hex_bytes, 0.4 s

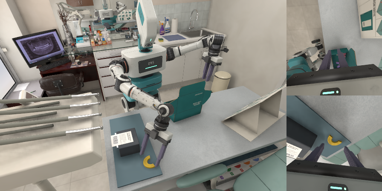R 1 685 435, -32 87 -36, 75 0 -66, 86. L 411 526 925, -9 100 -2, 37 1 -93, 26. Base. Camera 742, -3 58 82, 100 4 0

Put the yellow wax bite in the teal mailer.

8A47FD934800800800546800800800800800800CB5800800800
